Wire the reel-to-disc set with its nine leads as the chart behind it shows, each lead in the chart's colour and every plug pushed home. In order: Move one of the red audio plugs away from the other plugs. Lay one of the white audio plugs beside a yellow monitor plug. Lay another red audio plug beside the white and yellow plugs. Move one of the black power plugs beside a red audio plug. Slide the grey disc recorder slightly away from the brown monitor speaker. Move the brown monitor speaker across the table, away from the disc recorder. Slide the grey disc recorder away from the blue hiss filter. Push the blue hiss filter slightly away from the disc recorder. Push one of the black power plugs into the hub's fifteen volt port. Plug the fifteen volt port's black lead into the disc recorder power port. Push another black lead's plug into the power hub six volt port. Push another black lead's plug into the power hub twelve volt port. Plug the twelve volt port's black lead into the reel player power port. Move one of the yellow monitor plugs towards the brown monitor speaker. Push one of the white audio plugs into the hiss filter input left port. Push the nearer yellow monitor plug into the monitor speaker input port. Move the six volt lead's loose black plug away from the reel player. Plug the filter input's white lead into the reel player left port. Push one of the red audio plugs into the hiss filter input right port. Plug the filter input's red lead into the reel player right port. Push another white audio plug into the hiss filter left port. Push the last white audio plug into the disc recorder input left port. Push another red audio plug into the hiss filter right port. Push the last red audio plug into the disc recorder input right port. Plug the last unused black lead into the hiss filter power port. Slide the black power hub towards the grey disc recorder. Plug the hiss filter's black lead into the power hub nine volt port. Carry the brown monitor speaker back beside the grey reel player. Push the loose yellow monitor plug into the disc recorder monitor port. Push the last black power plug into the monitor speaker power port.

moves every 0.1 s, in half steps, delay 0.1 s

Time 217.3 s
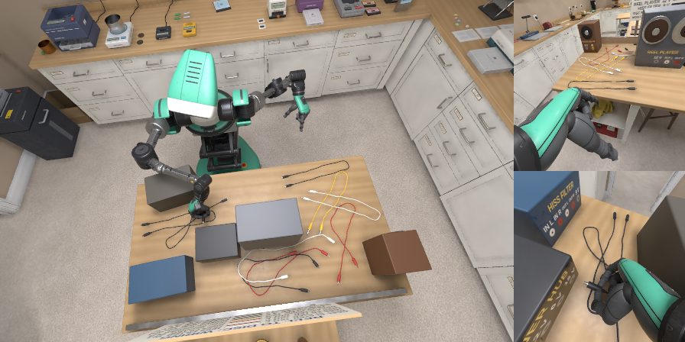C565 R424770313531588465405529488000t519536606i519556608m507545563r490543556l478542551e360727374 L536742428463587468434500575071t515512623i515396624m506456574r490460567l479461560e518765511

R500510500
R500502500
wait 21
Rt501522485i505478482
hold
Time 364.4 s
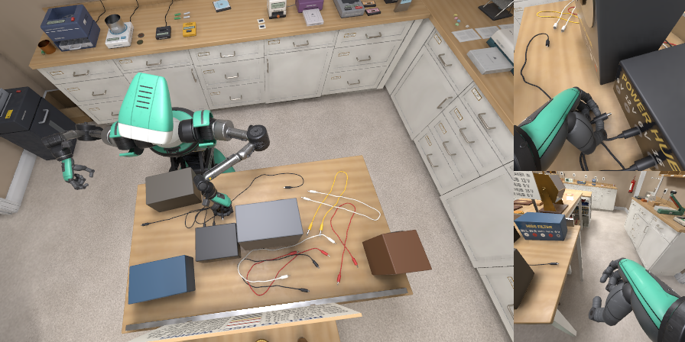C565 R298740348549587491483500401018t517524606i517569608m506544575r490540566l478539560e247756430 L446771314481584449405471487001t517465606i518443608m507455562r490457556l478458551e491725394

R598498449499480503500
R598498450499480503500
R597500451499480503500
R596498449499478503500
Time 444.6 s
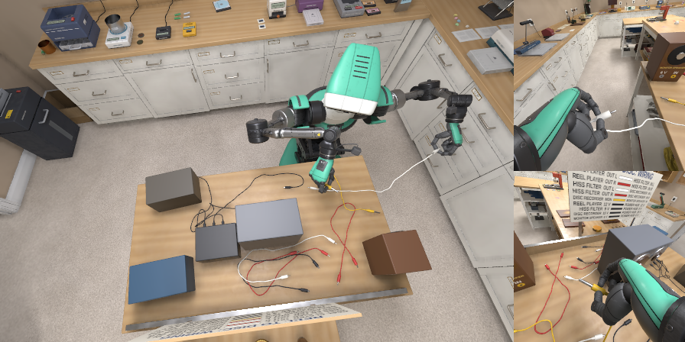C565 R561722331532592475435502424001t518534606i520556608m507545562r490543556l478542550e491711395 L690734376457586473446499584000t519464606i518442608m506455562r490457556l478458551e717745476

Rt502509495i501492495 B460499500
Ri501491495 B451499500
Rt502510495 B449499500
B455500500
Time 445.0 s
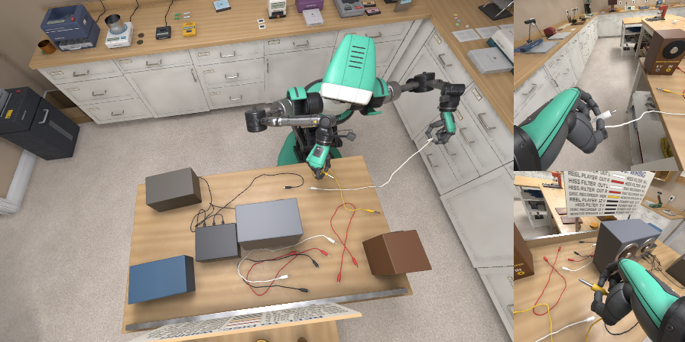C565 R558721348532591475435501424001t518534606i520556607m507545562r490543556l478542550e489711409 L687733394457586472446500584000t519464606i518442608m506455562r490457556l478458551e715745490

L501504493500500500500 B468500500
B485500500
hold
hold
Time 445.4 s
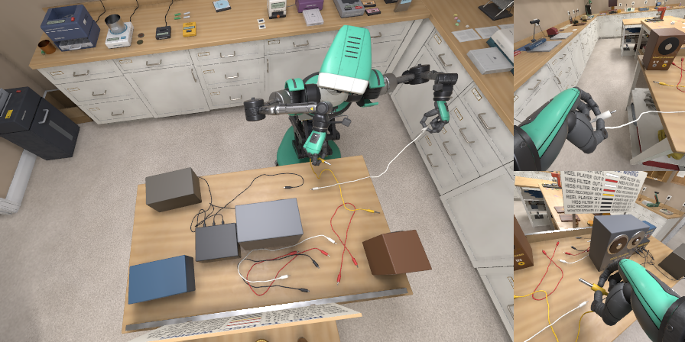C565 R557721360532591474435501424001t518535606i520556607m507545562r490543556l478542550e487711423 L686733405457586472446500584000t519464606i518442608m506455562r490457556l478458551e713745504

hold
hold
Rt502511494i501490494
hold
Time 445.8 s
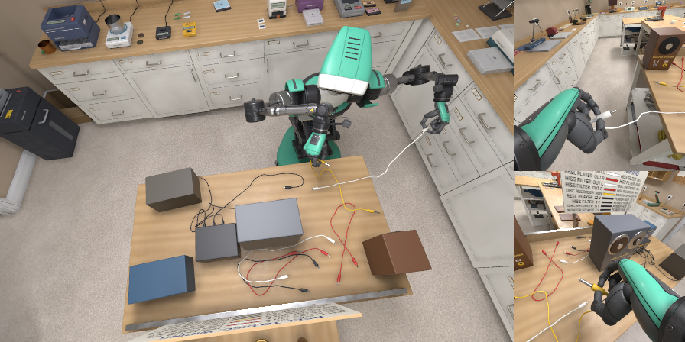C565 R557721359532591475435501424001t518535606i520556607m507545562r490543556l478542550e487711423 L686734405457586472446500584000t519464606i518442608m506455562r490457556l478458551e713745504

Rt502512493
hold
hold
hold
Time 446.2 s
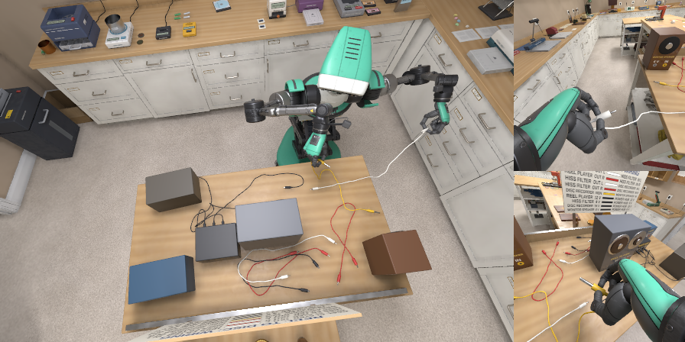C565 R557721358532591475435502424001t519535606i519556607m507545562r490543556l478542550e487711423 L686734404457586472446500584000t519464606i518442608m506455562r490457556l478458551e713745504

R494508507500494500500
R486522513500488500500
R474538525500480500500
R464550533500474500500
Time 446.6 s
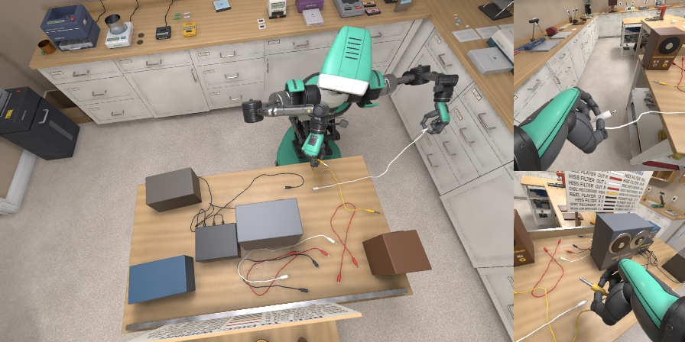C565 R555724360533591477440501420001t519535606i519556607m507545562r490543556l478542550e484713424 L686734404457586472446500584000t519464606i518442608m506455562r490457556l478458551e713745504

R460560539500470500500
R464564538500468500500t501514492i502488493
R477568532500466500500t502516491i503486491
R492572526500464500500t502518489i503484489
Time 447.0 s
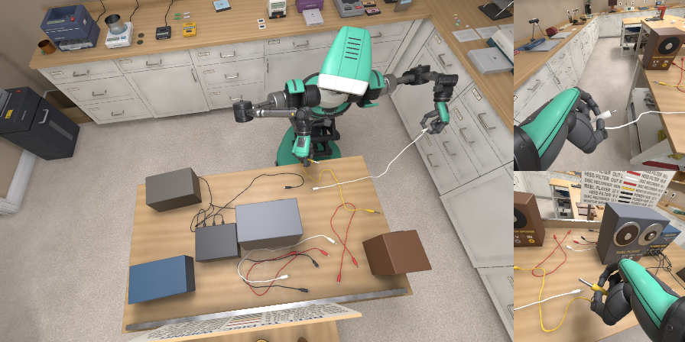C565 R548737368537591484459501409001t519535606i521556608m507545562r490543556l478542550e472725434 L686734404457586472446500584000t519464606i518442608m506455562r490457556l478458551e713745504

R505576522500464500500i501483488
R514578518500464500500t502518489
R525576511500466500500
R532572503500468500500
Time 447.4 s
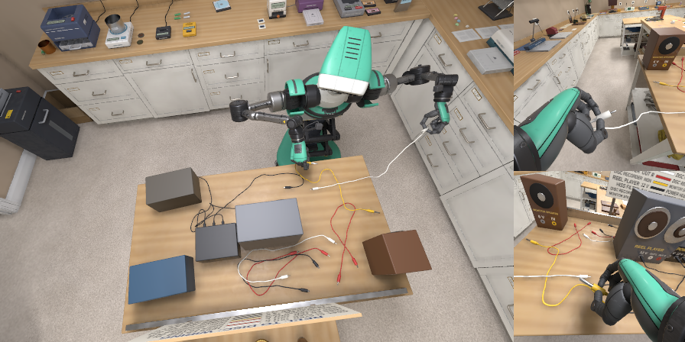C565 R550753373540591494484501401001t519535606i519556608m507545562r490543556l478542550e466735443 L686734404457586472446500584000t519464606i518442608m506455562r490457556l478458551e713745504

R544566496500472500500
R553560492500476500500e511498469
R556556489500478500500e516492462
R555550487500480500500
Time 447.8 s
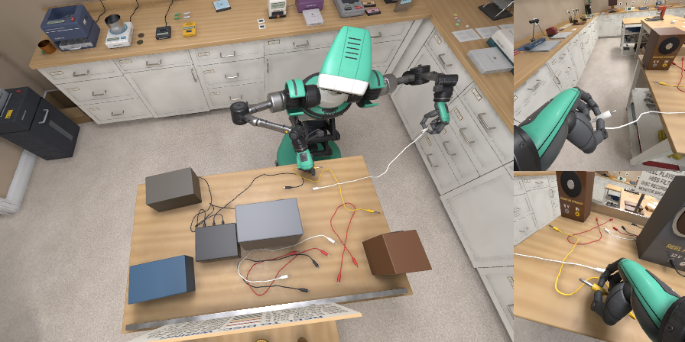C565 R561768372540591504506501400001t519535606i519556608m507545562r490543556l478542550e467737439 L686734404457586472446500584000t519464606i518442608m506455562r490457556l478458551e713745504

R545540489500486500500
R535526491500492500500
R527516492499496498500
R525510491499498498500
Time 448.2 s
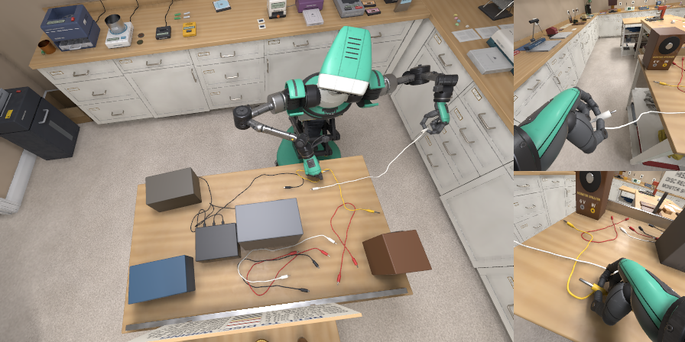C565 R569775371540591507514502401001t519535606i519556608m507545562r490543556l478542550e471736432 L686734404457586472446500584000t519464606i518442608m506455562r490457556l478458551e713745504

R521510493500498500500
R521510493
R521510493 Li505523482
R523508492
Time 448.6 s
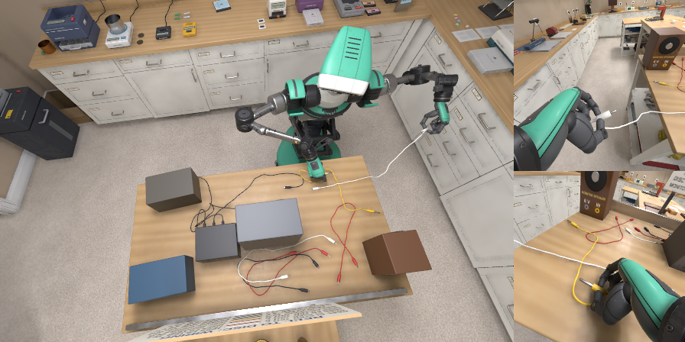C565 R573777369540591508515502401001t519535606i519556608m507545562r490543556l478542550e473736429 L686734404457586472446500584000t519464606i518442608m506455562r490457556l478458551e713745504

R521508493499498498500t501515491i502486491
R522510495t501510494i501490494m500500499r500501499
R519510494t501508496i501492496
R519508494m500499500
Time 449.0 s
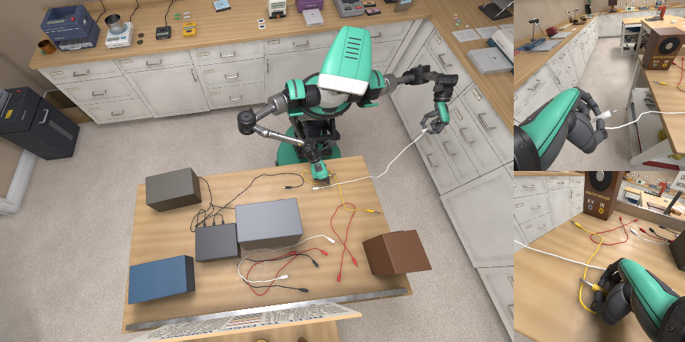C565 R578779368540591508516502401001t519535606i518556608m507545561r490544555l478542550e476736424 L686734404457586472446500584000t519464606i519442608m506455562r490457556l478458551e713745504

R515506495m500500501
R512506497500498500500
Re505494496
hold
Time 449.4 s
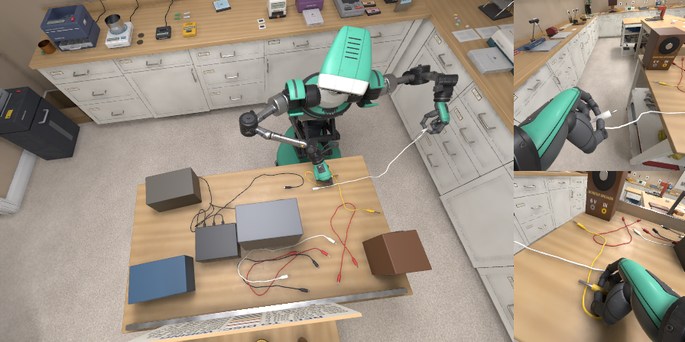C565 R580780367540591508516502401002t519534606i519556608m507545562r490544555l478542550e478736422 L686734404457586472446500584000t519464606i519442608m506455562r490457556l478458551e713745504

Rt501510495i501490494r500500501
Rt501512493i502488492
Rt501510495i502490494
Rt500504498i501497498r500500499 L495498498500494500500
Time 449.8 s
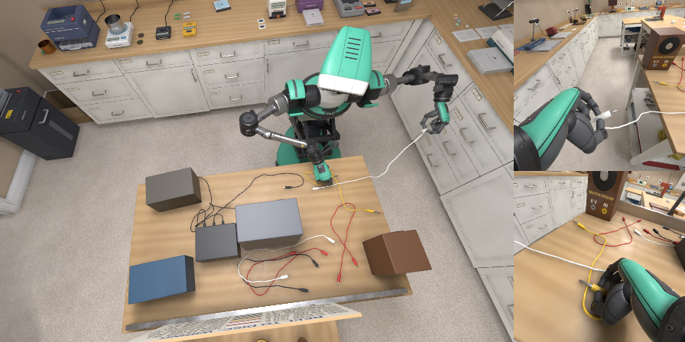C565 R580780367540591508517502401002t518535606i518556608m507545562r490544556l478542550e478735422 L686734404457586472446500584000t519464606i519442608m506455562r490457556l478458551e713745504

Rt500499500i501500500 L487498495501488497500
Rt500498500i500501500 L476500491503478497500
Rt500497500i500502500 L468498488503470497500
Rt500497500i500503500 L463498486503466497500
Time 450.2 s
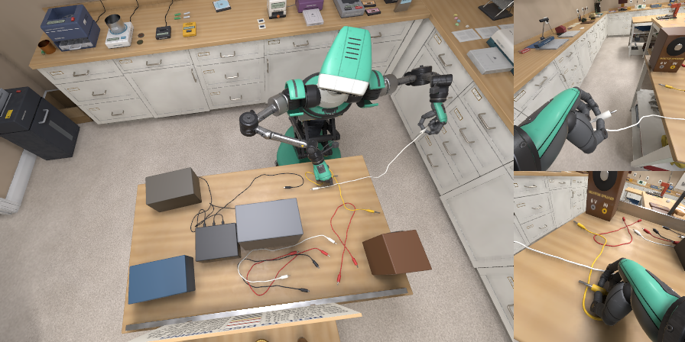C565 R580780367540591508517502401004t519533606i519557608m507545562r490544555l478542550e478735422 L683734403461587469437500577000t519464606i519442608m506455562r490457556l478458551e714744501

R500498500t500494500i500508500m500499502r500499501l500499501 L462496484503464497500
R500490500t499492501i499509500m500499505r500497503l500499503 L464496483505464496500
R498480501t499495501m500499506r500499505l501498506 L464496483505464496500
R492464506t499499500m500500506r500497505l501499504 L462496484503464497500
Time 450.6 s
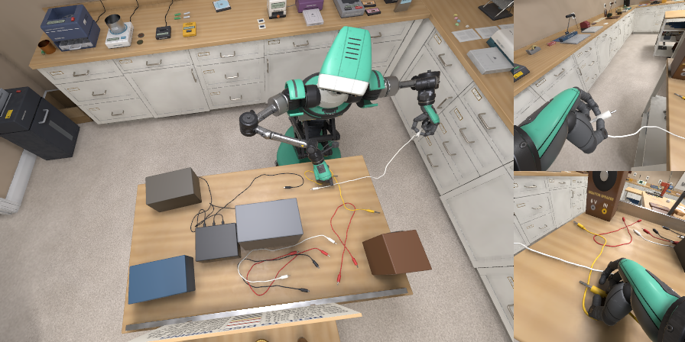C565 R580779367540591508517502401015t518525606i518566608m507544566r490541557l478541552e478735422 L676733399472588462419499559000t519464606i519442608m506455562r490457556l478458551e717739487

R481450511500502500500i499501500m500500506r500499506l501498504 L465496485503468497500
R461440521499504498500m500499505l501498503 L471496489504476498500
R444434531500504496500t500501500r500501503 L482498493504482498500
R432432539500504496500r500500502l500500502 L490498498e494470496
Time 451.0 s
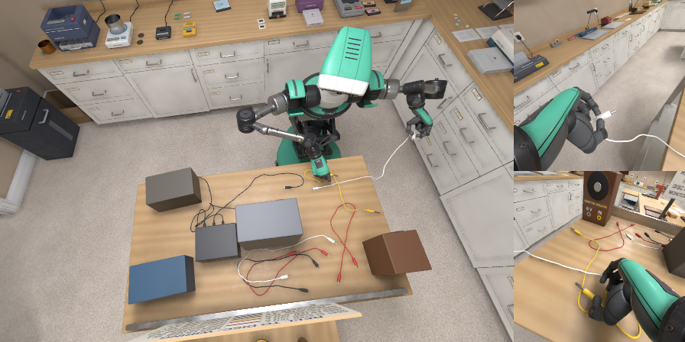C565 R575769370541591507514501401015t517526606i517568608m507543573r490540564l479538558e475734426 L669733396481590460409499541000t519464606i519442608m506455562r490457556l478458551e715735468

R426432541500506496500r500500502
R425432544500506496500 L502498504500500500500
R425434544503504497500 L501502502
R424434542503504497500
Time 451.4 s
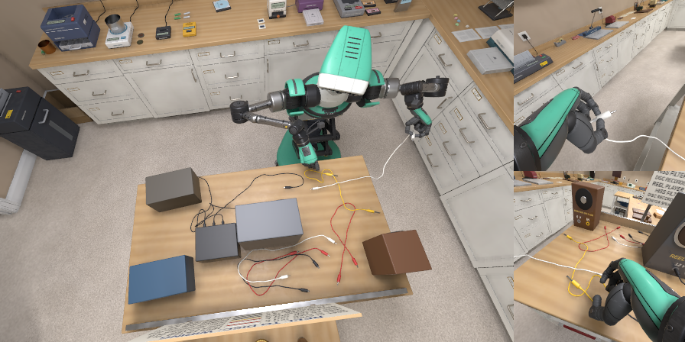C565 R560755378545589505510500401014t517526606i517568608m507543574r490540566l479539559e466735442 L669732396483590460408500538000t519464606i519442608m506455562r490457556l478458551e714731467

R423436543500506496500
R419444544500510496500 L500498500
R415456546501514497500
R410472548502518499500e489542570
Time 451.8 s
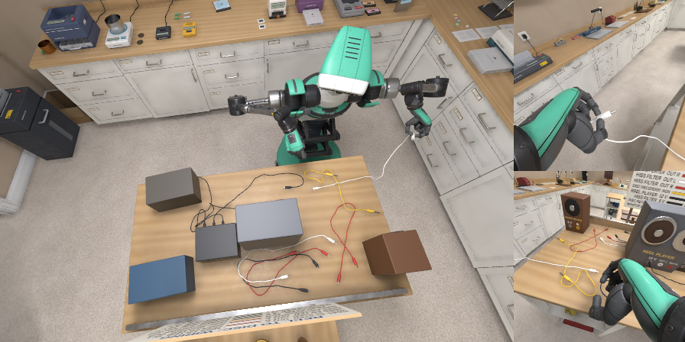C565 R544743387548588502504500400014t517526606i517568608m507543574r490540566l479539559e461740457 L669732396483590460408500538000t519464606i519442608m506455562r490457556l478458551e714731467

R407482552502522499500e500552574
R405490553502524499500e503558571
R403488553500524500500
R403492553500524500500
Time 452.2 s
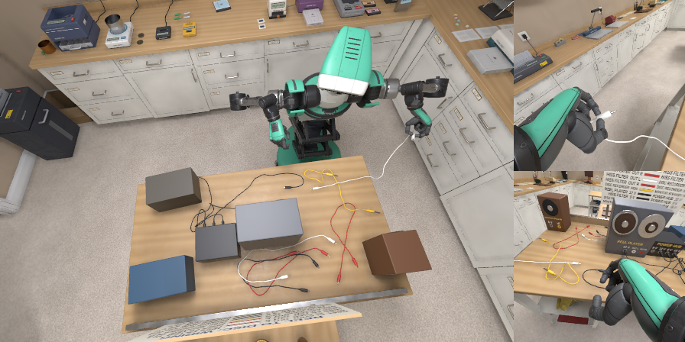C565 R525739397549587494488500401014t517526606i517568608m507543574r490540566l479539559e461750472 L669732396483590460408500538000t519464606i519442608m506455562r490457556l478458551e714731467

R403490553502524499500
R403490553502524499500
R403492553501524502500e521526558
R406496554501524502500
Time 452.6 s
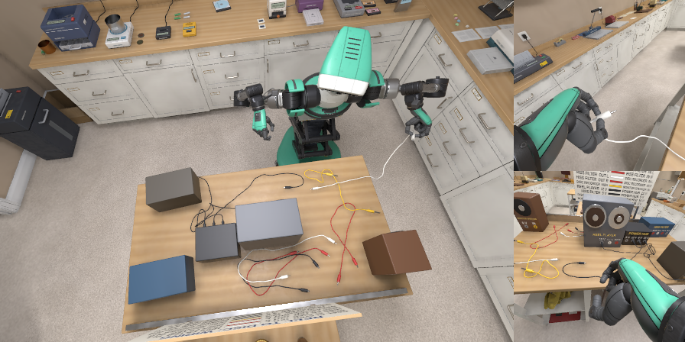C565 R505737407548587485471500404014t517526606i517568608m507543574r490540566l479539559e464760485 L669732396483590460408500538000t519464606i519442608m506455562r490457556l478458551e714731467

R410504559503522501500
R416514563501520502500e537526569
R424522562501516502500e541524569
R444520551501512502500e533522546
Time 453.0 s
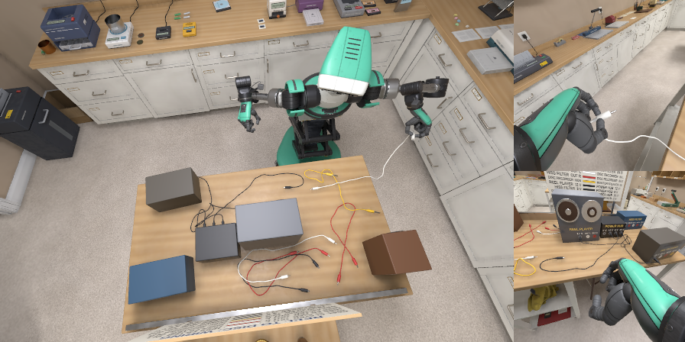C565 R486739419544587478456500410014t517526606i517568608m507543574r490540566l479539559e470766498 L668733396483590460408500538000t519464606i519442608m506455562r490457556l478458551e714731467

R462514534501508502500
R480508515
R493502505
hold
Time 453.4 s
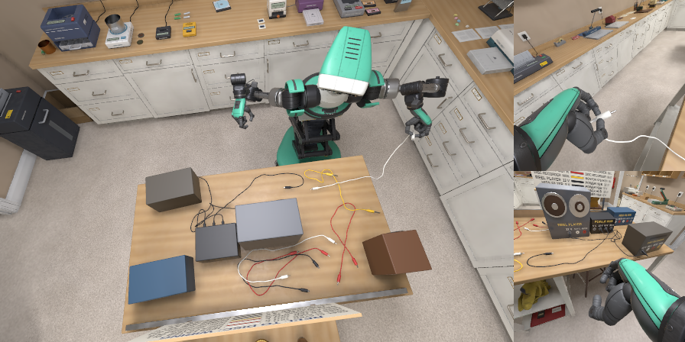C565 R479741425543587476452500412014t517526606i517568608m507543574r490540566l479539559e475769505 L669732396483590460408500538000t519464606i519442608m506455562r490457556l478458551e714731467

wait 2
B500498500
B501493500
B502488500
B502483500
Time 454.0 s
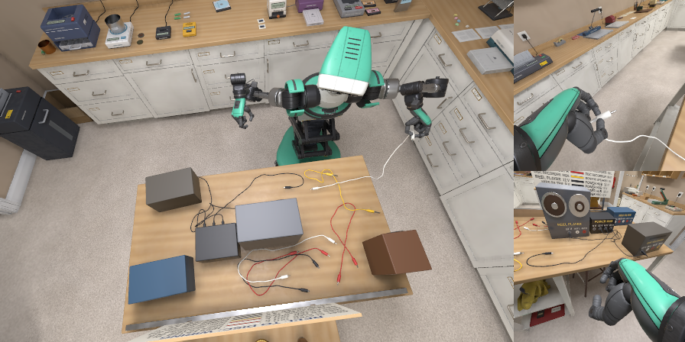C565 R479741425542588477452500412014t517526606i517568608m507543574r490540566l479539559e474769505 L668733396483590460408500538000t519464606i519442608m506455562r490457556l478458551e713731467

B503479500
B504474500
B504469500
B505464500
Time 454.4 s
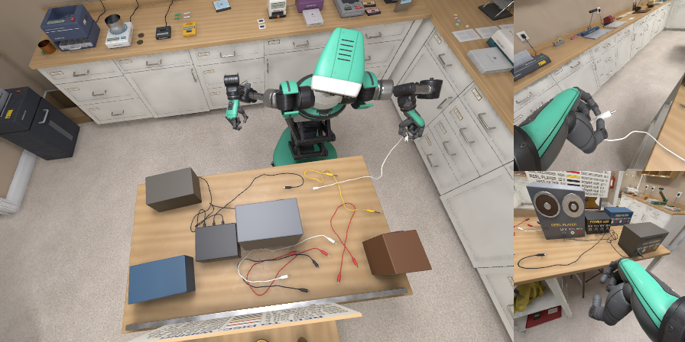C565 R469741422542588477452500412014t517526606i517568608m507543574r490540566l479539559e462769502 L658732393483590460408500538000t519464606i519442608m506455562r490457556l478458551e702731464

B506460500
B506456500
B506452500
B507448500
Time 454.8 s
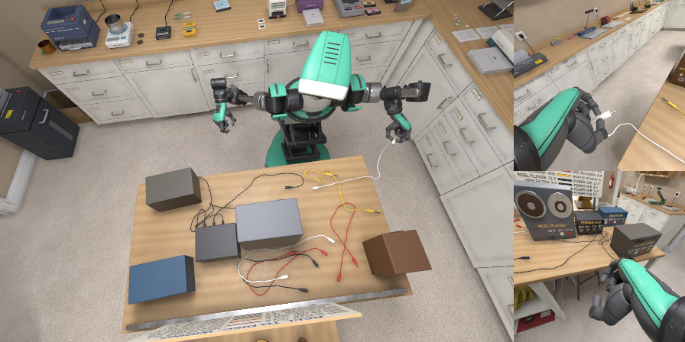C565 R454741418542588477452500412014t517526606i517568608m507543574r490540566l479539559e450769499 L643733389483590460408500538000t519464606i519442608m506455562r490457556l478458551e689731460

B508444500
B508441500
B509438500
B509435500
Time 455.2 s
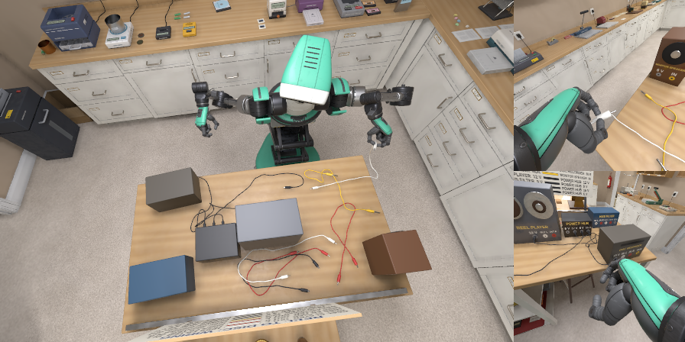C565 R432741413542588477452500412014t517526606i517568608m507543574r490540566l479539559e427769493 L621732383483590460408500538000t519464606i519442608m506455562r490457556l478458551e666731455

B509433500
B509431500
B510429500
B510427500
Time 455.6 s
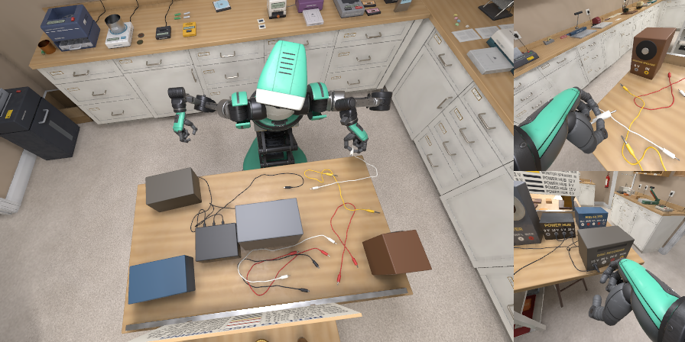C565 R404741406542588477452500412014t517526606i517568608m507543574r490540566l479539559e400769486 L593732377483590460408500538000t519464606i519442608m506455562r490457556l478458551e639731448

B510427500
B510426500
B511425500
B511425500
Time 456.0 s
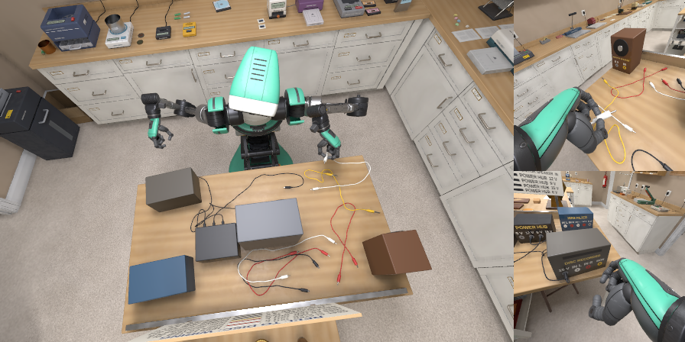C565 R374741398542588477452500412014t517526606i517568608m507543574r490540566l479539559e370769478 L563732369483590460408500538000t519464606i519442608m506455562r490457556l478458551e609731440

B510425500
B510426500
B510427500
B510428500
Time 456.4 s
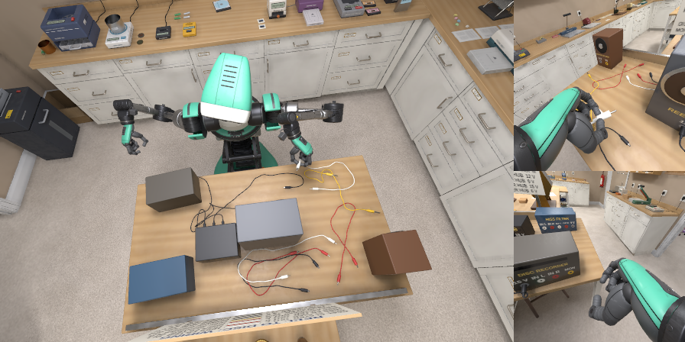C565 R344741390542588477452500412014t517526606i517568608m507543574r490540566l479539559e339769471 L533732361483590460408500538000t519464606i519442608m506455562r490457556l478458551e579731432

B510429500
B510432500
B509434500
B508436500
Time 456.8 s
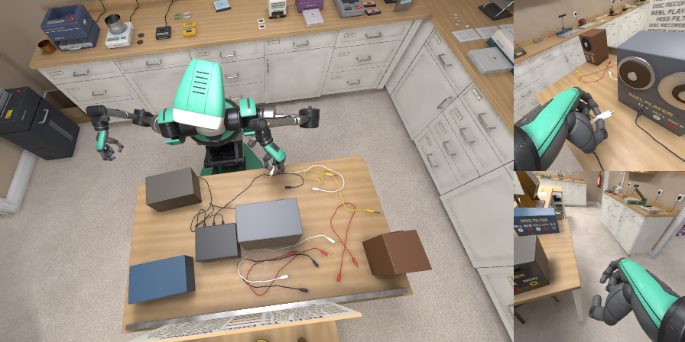C565 R314741383542587477452500412014t517526606i517568608m507543574r490540566l479539559e311769463 L503732353483590460408500538000t519464606i519442608m506455562r490457556l478458551e550731425

B508439500
B508442500
B508445500
B507449500
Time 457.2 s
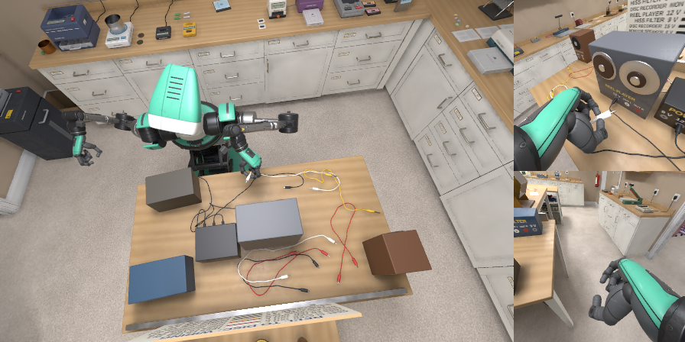C565 R289741376542587477452500412014t517526606i517568608m507543574r490540566l479539559e285769457 L478732347483590460408500538000t519464606i519442608m506455562r490457556l478458551e524731418

B507453500
B506457500
B505461500
B504466500
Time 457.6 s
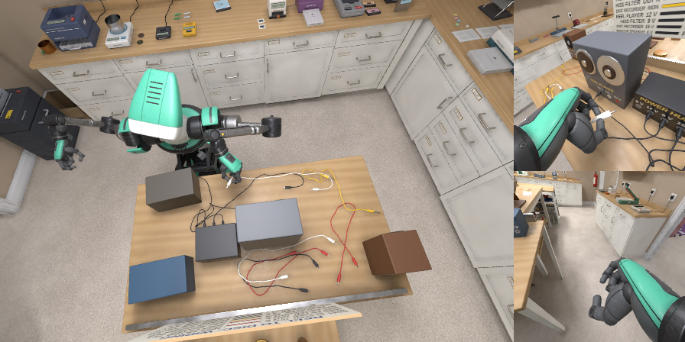C565 R270741371543587477452500412014t517526606i517568608m507543574r490540566l479539559e266769451 L459732342483590460408500538000t519464606i519442608m506455562r490457556l478458551e505731413

B504470500
B504475500
B503479500
B502484500
